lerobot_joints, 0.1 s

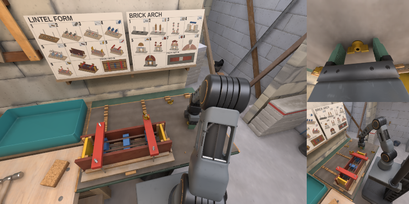R joints 25 29 112 0 38 -102, 446 -178 36, 1 0 -100, -97 23 -1, 74. Torso joints 525. Base. Head -12 44. Camera 21 149 677, 70 -15 -69, -21 -98 0
{"j1.pos": 24.9, "j2.pos": 29.3, "j3.pos": 111.9, "j4.pos": 0.4, "j5.pos": 38.5, "j6.pos": -101.9, "grip.pos": 79, "t1.pos": 525.0, "forward.pos": 0.0, "left.pos": 0.0, "turn_left.pos": 0.0, "pan.pos": -12.0, "tilt.pos": 43.9}

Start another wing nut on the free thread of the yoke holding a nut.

{"j1.pos": 24.9, "j2.pos": 29.4, "j3.pos": 112.0, "j4.pos": 0.4, "j5.pos": 38.4, "j6.pos": -101.9, "grip.pos": 36, "t1.pos": 525.0, "forward.pos": 0.0, "left.pos": 0.0, "turn_left.pos": 0.0, "pan.pos": -11.9, "tilt.pos": 43.9}
